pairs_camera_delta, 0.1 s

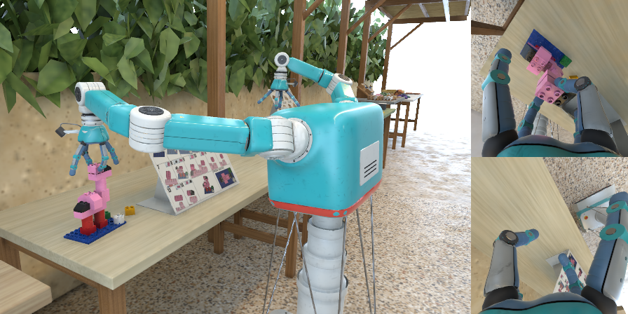R 204 -243 1685, -4 97 25, -33 22 -92, 48, tips 0 -31 123, 96 0 109, 0 31 123, -96 0 109. L -416 29 1050, -3 97 24, -86 -15 50, 25, tips 0 19 122, 76 0 122, 0 -19 122, -76 0 122. Base. Camera 482, 1 -97 -24

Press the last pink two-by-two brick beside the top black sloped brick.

R: grip=-1 thumb thumb_x=+0 thumb_y=+0 thumb_z=+0 index index_x=+0 index_y=+0 index_z=+0 middle middle_x=+0 middle_y=+0 middle_z=+0 ring ring_x=+0 ring_y=+0 ring_z=+0 | L: position x=+0 y=+4 z=+1 grip=-15 thumb thumb_x=+0 thumb_y=-24 thumb_z=-14 index index_x=+0 index_y=+0 index_z=+0 middle middle_x=+0 middle_y=+35 middle_z=-24 ring ring_x=+0 ring_y=+0 ring_z=+0 | base forward=+0 left=+0 turn_left=+0.0
